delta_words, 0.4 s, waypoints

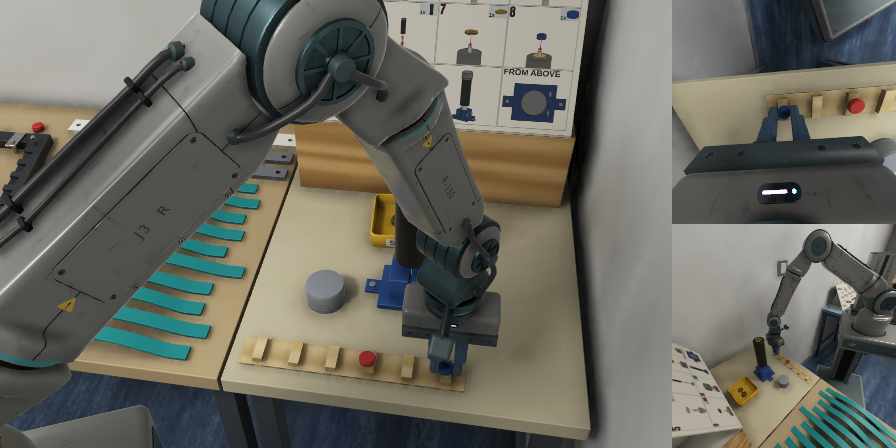R 105 734 522, 0 100 0, -98 0 18, 18. Base. Camera 762, -3 68 73, 100 5 0

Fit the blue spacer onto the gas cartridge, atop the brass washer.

R left 1 up 58 away 4 tipaway 0 close 18 B500500500
